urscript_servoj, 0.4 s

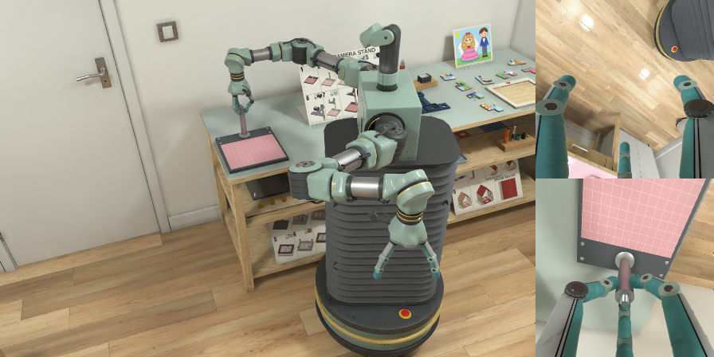R joints 96 49 -96 67 -121 110 159, 577 -415 148, 0 0 -100, 100 5 0, 19, tips 0 -17 146, 15 7 146, -16 9 146. L joints 102 42 65 113 30 127 66, 49 608 253, 0 0 -100, 0 -100 0, 142, tips 0 82 147, 71 -41 147, -71 -41 147. Torso joints 255. Base. Camera 278 1540 1216, 9 -80 -59, -100 -5 -7
servoj([1.6708, 0.8577, -1.6703, 1.1734, -2.1168, 1.9163, 2.7825]) # right
rq_move(221) # right
set_thumb([0.000, -0.017, 0.146]) # right
set_index([0.015, 0.007, 0.146]) # right
set_middle([-0.016, 0.009, 0.146]) # right
servoj([1.7792, 0.7311, 1.1363, 1.9715, 0.5166, 2.2241, 1.1571]) # left
rq_move(0) # left
set_thumb([0.000, 0.082, 0.147]) # left
set_index([0.071, -0.041, 0.147]) # left
set_middle([-0.071, -0.041, 0.147]) # left
set_torso([0.255])
set_base([0.000, 0.000, 0.0000])

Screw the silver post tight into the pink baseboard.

servoj([1.6910, 0.8548, -1.7085, 1.1726, -2.0876, 1.8964, 2.4569]) # right
rq_move(208) # right
set_thumb([0.000, -0.022, 0.146]) # right
set_index([0.019, 0.009, 0.146]) # right
set_middle([-0.019, 0.011, 0.146]) # right
set_base([0.000, 0.000, 0.0001])
